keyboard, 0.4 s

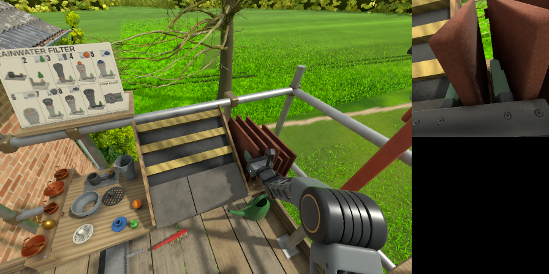R 207 565 518, -32 0 95, 95 0 32, 30. Base. Head 52 42. Camera 737, 0 66 75, 100 0 0

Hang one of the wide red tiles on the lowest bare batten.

> a9 f2 w16 k1 q1 B 0 0 -0.1
